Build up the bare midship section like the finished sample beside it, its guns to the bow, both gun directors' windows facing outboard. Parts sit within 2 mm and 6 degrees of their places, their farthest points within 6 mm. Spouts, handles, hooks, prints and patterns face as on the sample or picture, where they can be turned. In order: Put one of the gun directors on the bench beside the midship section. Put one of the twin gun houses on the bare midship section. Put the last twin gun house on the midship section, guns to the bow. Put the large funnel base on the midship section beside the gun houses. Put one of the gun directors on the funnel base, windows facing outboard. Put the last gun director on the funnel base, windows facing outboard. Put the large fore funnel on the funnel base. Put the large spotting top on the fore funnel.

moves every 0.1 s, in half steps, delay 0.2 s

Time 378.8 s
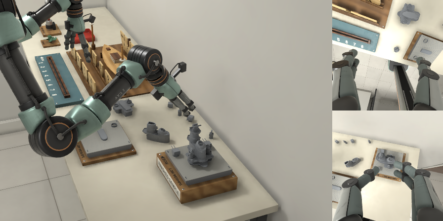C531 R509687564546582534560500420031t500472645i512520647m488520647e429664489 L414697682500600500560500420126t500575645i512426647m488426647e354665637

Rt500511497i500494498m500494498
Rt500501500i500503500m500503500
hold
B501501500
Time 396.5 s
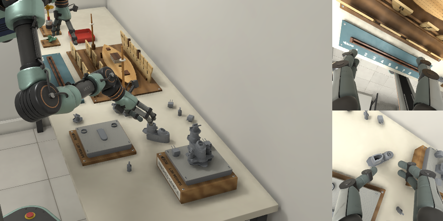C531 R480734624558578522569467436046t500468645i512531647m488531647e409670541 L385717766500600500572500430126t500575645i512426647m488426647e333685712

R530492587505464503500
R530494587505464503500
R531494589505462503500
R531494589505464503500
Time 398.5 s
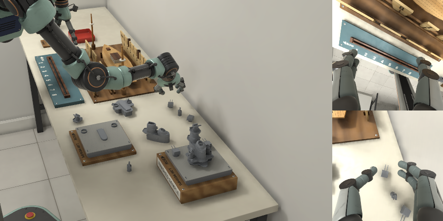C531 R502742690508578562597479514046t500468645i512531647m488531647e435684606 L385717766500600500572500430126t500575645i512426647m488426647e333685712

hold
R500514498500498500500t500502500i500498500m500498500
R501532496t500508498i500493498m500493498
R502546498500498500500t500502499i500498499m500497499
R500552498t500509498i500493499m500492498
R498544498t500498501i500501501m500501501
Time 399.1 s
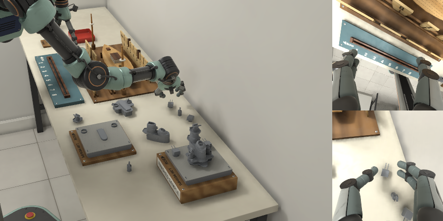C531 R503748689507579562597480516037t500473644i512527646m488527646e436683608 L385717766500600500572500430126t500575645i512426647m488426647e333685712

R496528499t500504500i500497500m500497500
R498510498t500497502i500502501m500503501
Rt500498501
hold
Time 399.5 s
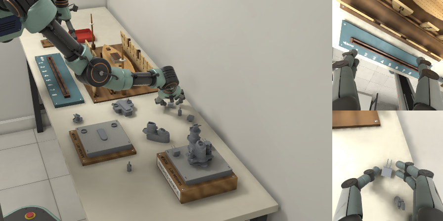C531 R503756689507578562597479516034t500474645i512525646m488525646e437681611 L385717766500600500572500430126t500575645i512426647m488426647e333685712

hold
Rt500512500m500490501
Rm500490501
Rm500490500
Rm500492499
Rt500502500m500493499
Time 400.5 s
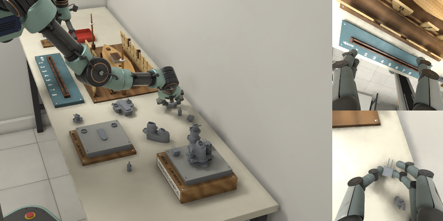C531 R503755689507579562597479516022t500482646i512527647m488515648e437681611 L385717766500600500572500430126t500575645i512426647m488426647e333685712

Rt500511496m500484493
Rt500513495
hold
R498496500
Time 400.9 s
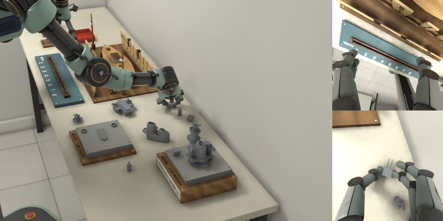C531 R503755689507579562597479516021t500482646i512527647m488514648e437681611 L385717766500600500572500430126t500575645i512426647m488426647e333685712

R498484500
R498470500
R498464498
R498464498
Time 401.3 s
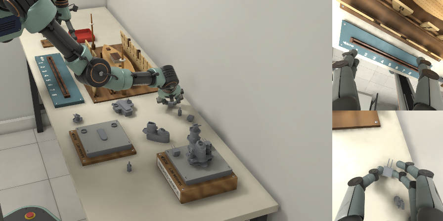C531 R503754689507579562597480516021t500483646i512527647m488515648e436682611 L385717766500600500572500430126t500575645i512426647m488426647e333685712

R498476498
hold
hold
hold
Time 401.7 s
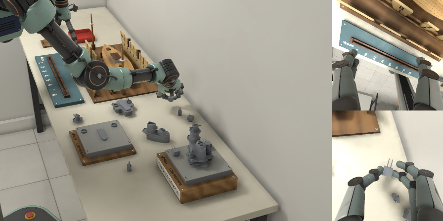C531 R503748689507579561597479516021t500483646i512527647m488515648e435683608 L385717766500600500572500430126t500575645i512426647m488426647e333685712

R486492490500498500500
R471486478500494500500
R452478462500492500500
R439474452500488500500
R428474445502486500500
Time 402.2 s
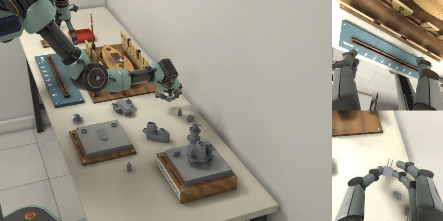C531 R499746686505579561596479518021t500483646i512527647m488515648e432686601 L385717766500600500572500430126t500575645i512426647m488426647e333685712

R421474442500486500500
R419476441500486500500
R419478439500484500500
R419480439500484500500
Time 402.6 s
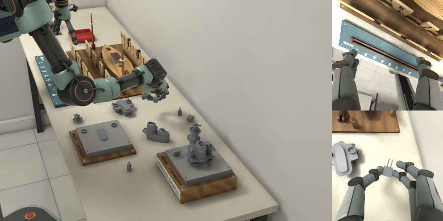C531 R483741674500579561594479527021t500483646i512527647m488515648e423688582 L385717766500600500572500430126t500575645i512426647m488426647e333685712

R419482441500484502500
R419486441502484502500
R419488439502484500500
R419488439500486500500
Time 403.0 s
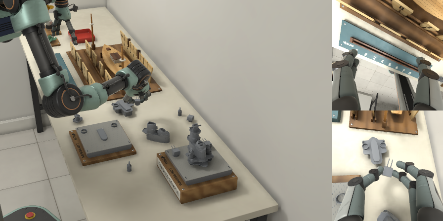C531 R468738662494579561591479537021t500483646i512527647m488515648e419685567 L385717766500600500572500430126t500575645i512426647m488426647e333685712

R419488439500486500500
R419492439500484500500
R419494439500484500500
R419496439500484502500
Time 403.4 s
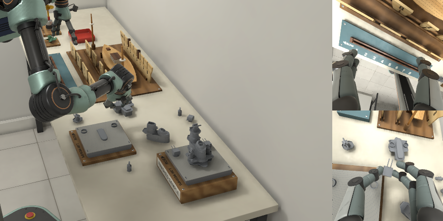C531 R448735647487579560585478548021t500483646i512527647m488515648e415671544 L385717766500600500572500430126t500575645i512426647m488426647e333685712

R421500440500484502500
R428502447500486500500
R437504454500488500500
R455514468500492500500
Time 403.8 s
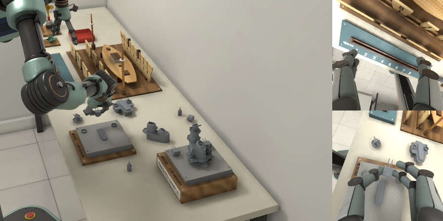C531 R430735634479579558579479557021t500483646i512527647m488515648e416655532 L385717766500600500572500430126t500575645i512426647m488426647e333685713

R473524480500496500500
R486526488
R495522497
R500520500
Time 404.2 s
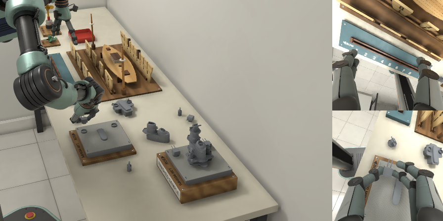C531 R422739628477579557576478561021t500483646i512527647m488515648e410655530 L385717766500600500572500430126t500575645i512426647m488426647e333685713

R500516500
R498508500
hold
hold
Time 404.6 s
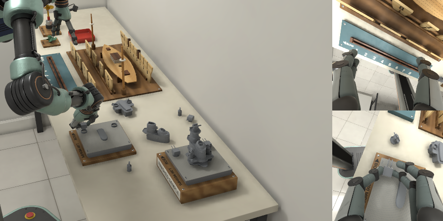C531 R422743628476579557576479561021t500483646i512527647m488515648e406659532 L385717766500600500572500430126t500575645i512426647m488426647e333685713

hold
R498502500500500498500
R498508500499498496500
R498508500
R498506500500500498500
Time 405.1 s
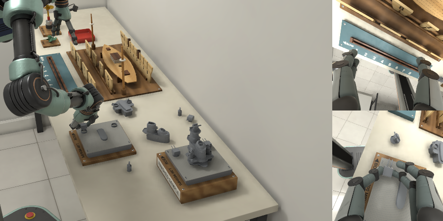C531 R422743628477579557576478561021t500483646i512527647m488515648e405660532 L385717766500600500572500430126t500575645i512426647m488426647e333685712

R498506500
R500506500
R500504500
R498504498
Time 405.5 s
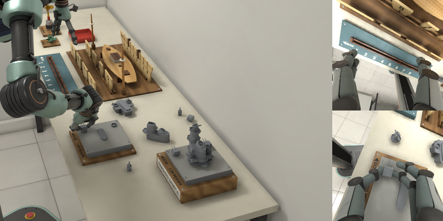C531 R422746628478579557575477562021t500483646i512527647m488515648e402662533 L385717766500600500572500430126t500575645i512426647m488426647e333685712

R498506498t500502499m500496498
R500506498t500503499m500494497
R500506498m500492496
R498506498t500505499m500489495
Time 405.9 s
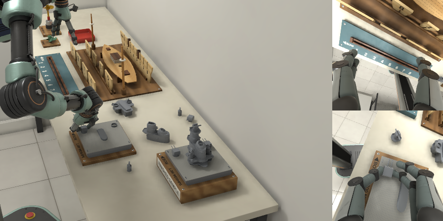C531 R422747628478579557575477562021t500483646i512527647m488516648e402663534 L385717766500600500572500430126t500575645i512426647m488426647e333685713

R498506498t500507499m500487495
R500506498t500508498m500485494
hold
R498498498
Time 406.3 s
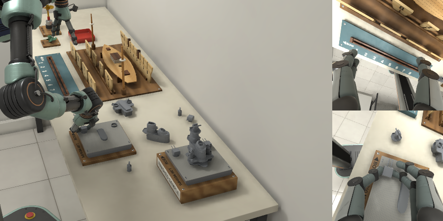C531 R422747629478579557575477562021t500483646i512527647m488515646e401664534 L385717766500600500572500430126t500575645i512426647m488426647e333685713

Rt500503499m500496501
Rt500504498m500494501
Rt500505497m500492500
Rt500507496m500489498
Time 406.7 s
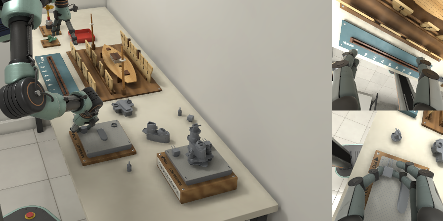C531 R422747629478579557575477562022t500482646i512527647m488516647e401663534 L385717766500600500572500430126t500575645i512426647m488426647e333685713

Rt500509496m500486496
Rt500498498m500498499
Rt500493499m500503499
Rt500489499m500508499
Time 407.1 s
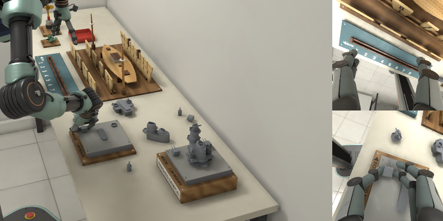C531 R422747629478579557575477562021t500483645i512527647m488515649e401663534 L385717766500600500572500430126t500575645i512426647m488426647e333685713

Rt500489501m500508499
Rt500497502m500508500
Rt500503501m500503500
Rt500506500m500500499
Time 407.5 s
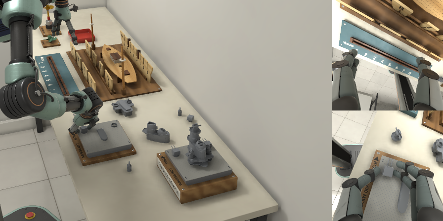C531 R422747628478579557575477562035t500472645i512527647m488522648e401664534 L385717766500600500572500430126t500575645i512426647m488426647e333685712

R500498500
hold
Rt500501500
hold
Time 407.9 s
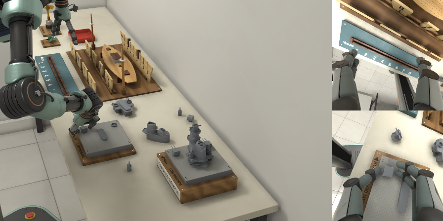C531 R422747628478579557575477562031t500477645i512527647m488523647e401664534 L385717766500600500572500430126t500575645i512426647m488426647e333685713

hold
R498484498t500491500i500503500m500507500 L503492504505500495500t500493500i500507500m500507500
R498470498t500485500i500510500m500514500 L507482507511500490500t500488500i500512500m500512500
R498456498 L514472510516500484500t500488500i500512500m500512500
R498450500t500491500 L518468516519500479500t500490500i500511500m500511500
R499458506 L521464519523500479500t500493500i500511500m500511500
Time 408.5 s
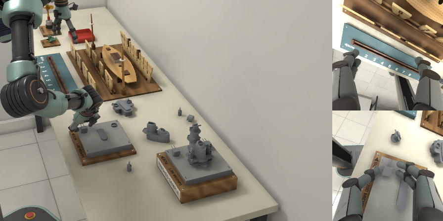C531 R422744628478580556575477562041t500471645i512529647m488528647e404660532 L386715767503600504572500430120t500569646i512432647m488432647e332685712

R502468516 L523464519523500479500t500495500i500511500m500511500
R509472533 L521464517523500477500t500495500i500511500m500511500
R513470547 L521464519523500477500t500494500i500511500m500511500
R514468555 L521464519523500477500t500493500i500511500m500511500
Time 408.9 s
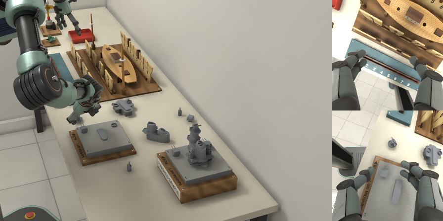C531 R423735631478580556575477562057t500462645i512536647m488537647e414654530 L392707772521595522572500430093t500558646i512447647m488447647e330687709

R514468555 L519466518523500479500t500492500i500511500m500511500
R510474543 L514472514518500481500t500491500i500512500m500512500
R506484529 L509480509512500486500t500491500i500512500m500512500
R502492514 L505488505507500493500t500491500i500511500m500511500
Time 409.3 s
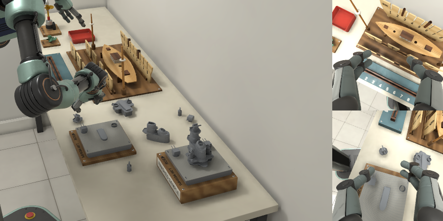C531 R426728642478579557575477562057t500462645i512537647m488537647e411666538 L397699777536585538572500430073t500550646i512460647m488460647e327689706

R500496502 Lt500491500i500505500m500505500
Lt500489500i500504500m500504500
R498498500 Lt500488500
Lt500497499i500505499m500505499
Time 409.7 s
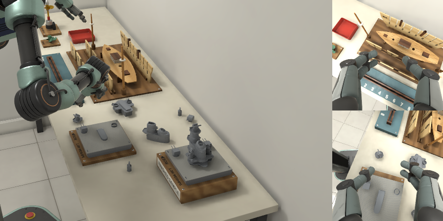C531 R427727645478580556575477562057t500462645i512537647m488537647e410668540 L399697778540582541572500430054t500541646i512470647m488470647e327689706

Lt500489497i500511497m500511497
R498498498 Lt500496499i500502499m500502499
Lt500490498i500505499m500505499
L496498499t500501501i500495501m500495501
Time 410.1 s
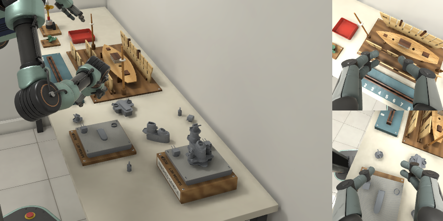C531 R427727645478579557575477562057t500462645i512537647m488537647e410668540 L399697778540582541572500430035t500529645i512477645m488477645e327689706

hold
Li500495501m500495501
hold
hold
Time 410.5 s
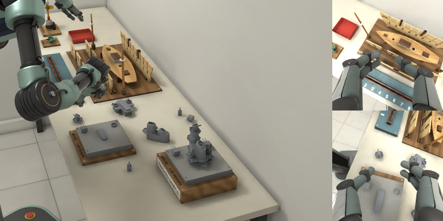C531 R427727645478579557575477562057t500462645i512537647m488537647e410668539 L399697778540582541572500430036t500527645i512475646m488475646e327689706

L498498498
B500499495
B500496487
B501493477
B501491469
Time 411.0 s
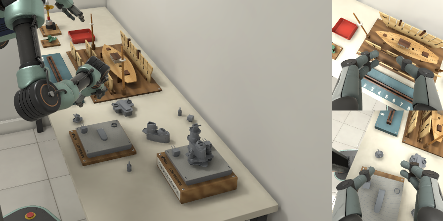C531 R428727643479580557576477560057t500462645i512537647m488537647e409668538 L401697776541582540570500429038t500528645i512473646m488473646e328689705

B501489460
B501486452
B501484444
B501482437
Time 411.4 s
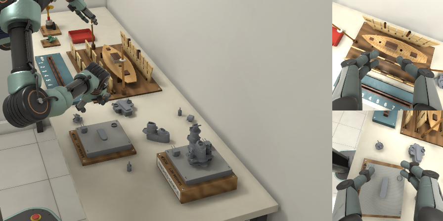C531 R433727630486580559583477551057t500462645i512537647m488537647e401668527 L422697765545582535562500421038t500528645i512473646m488473646e341689703

B501481431
B501479426
B501478423
B502478422
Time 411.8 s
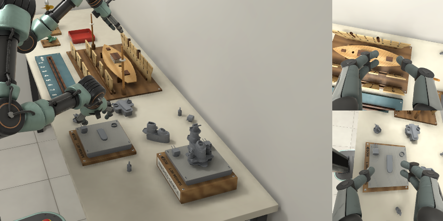C531 R437727605498579561592477533057t500462645i512537647m488537647e386668511 L455697739551582525544500410038t500528645i512473646m488473646e363689695

B501478420
B501478421
B501477421
B501478422
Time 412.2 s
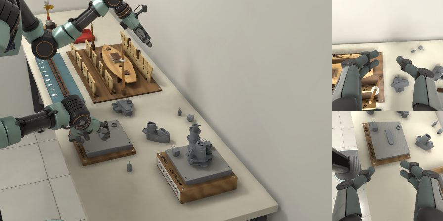C531 R436727574513579559597477510057t500462645i512537647m488537647e364668496 L486697701556582512521500402038t500528645i512473646m488473646e386689680

B501479424
B501480428
B501481432
B501483439
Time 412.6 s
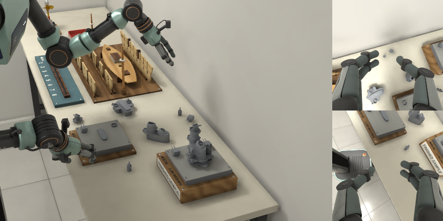C531 R428727547526579555597477488057t500462645i512537647m488537647e340668487 L505697658557582499498500400038t500528645i512473646m488473646e403689662

B501485447
B501486452
B501489461
B501492470
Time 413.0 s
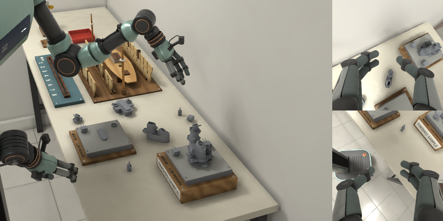C531 R419727528535579550593477471057t500462645i512537647m488537647e321668484 L513697625556582490482500402038t500528645i512473646m488473646e413689645

B501494479
B501497489
hold
hold
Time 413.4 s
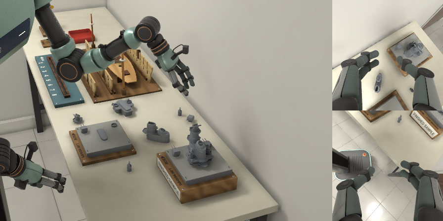C531 R414727521538579547591477465057t500462645i512537647m488537647e314668484 L515697611555582486475500403038t500528645i512473646m488473646e417689638

hold
hold
hold
L500508514502492502500
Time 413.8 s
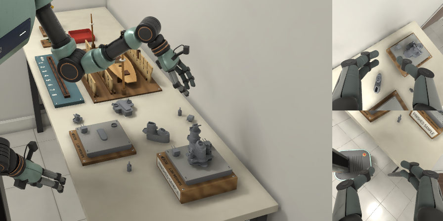C531 R414727522538579547591477465057t500462645i512537647m488537647e314668484 L515697612555582486475500403038t500528645i512473646m488473646e417689639

L502520530502482502500
L506532546505474503500
L508540555505468505500
L509544561505464505500
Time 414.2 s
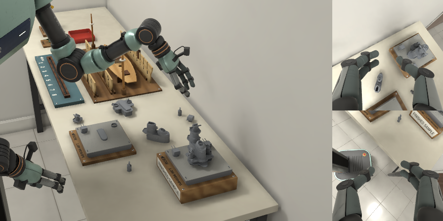C531 R414727521538579547591477465057t500462645i512537647m488537647e314668484 L516701618555583494486502401038t500528645i512473646m488473646e416690640

L509544561505462505500
L508544559505464505500
L508542559505464507500
L509544563505462507500
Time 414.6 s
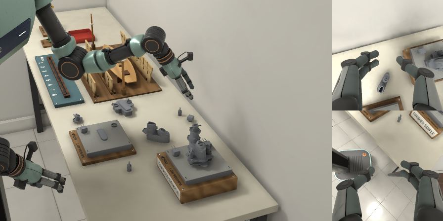C531 R414727521538579547591477465057t500462645i512537647m488537647e314668484 L518711631550586511513505401038t500528645i512473646m488473646e417689644

L511544563503464508500
L511542561503464508500
L509542561503464508500
L509544561503464508500
